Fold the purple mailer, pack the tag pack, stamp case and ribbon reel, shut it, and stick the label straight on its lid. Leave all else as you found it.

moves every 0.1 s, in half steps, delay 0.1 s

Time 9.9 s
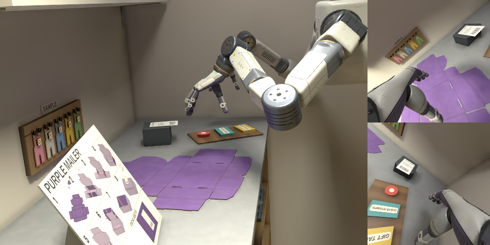C513 R536587762500600500402500520096t515488623i521606624m504606625r487607622l472604602e625584777 L512583637500600500598500480096t515512623i521394624m504394625r487393622l472396602e558567559

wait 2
R500502500e504496498 L500502500e504496498
Re511490496 Le507490498
Re515484494 Le511484496
Re518478493 Le514480495
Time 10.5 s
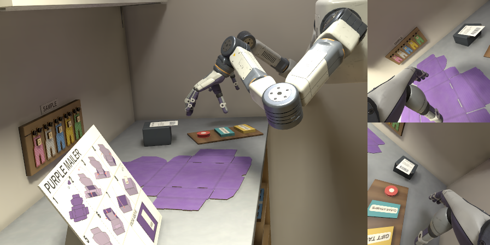C513 R536587762500600500402500520096t515488623i521606624m504606625r487607622l472604602e626583777 L512583637500600500598500480096t515512623i521394624m504394625r487393622l472396602e559567558

Re519474492 Le515476494
Re520472490 Le518472493
Re521470488 Le518470493
Re521468488 Le518468493
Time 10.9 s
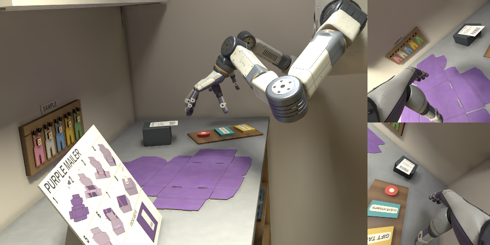C513 R536587762500600500402500520096t515488623i521606624m504606625r487607622l472604602e630579775 L512583637500600500598500480096t515512623i521394624m504394625r487393622l472396602e561562557

Re520468487 Le516468495
Re518470489 Le515470496
R500500500e516472489 Le514474498
Re513474492 Le511476498
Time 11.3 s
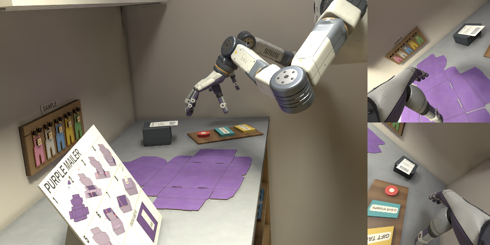C513 R536587762500600500402500520096t515488623i521606624m504606625r487607622l472604602e633572773 L512583637500600500598500480096t515512623i521394624m504394625r487393622l472396602e565556556

Re510480493 L500498500e508480499
R500500500 Le506486499
hold
hold
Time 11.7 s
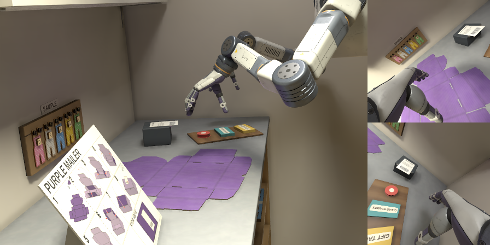C513 R536587762500600500402500520096t515488623i521606624m504606625r487607622l472604602e636568771 L512583637500600500598500480096t515512623i521394624m504394625r487393622l472396602e566552556

hold
hold
B500501500
R500498500 B500509500
B500523500
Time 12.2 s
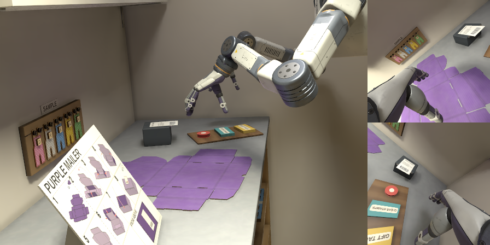C513 R536587762500600500402500520096t515488623i521606624m504606625r487607622l472604602e636568771 L512583637500600500598500480096t515512623i521394624m504394625r487393622l472396602e567552556

B500538500
B501551500
B501558500
B500560500
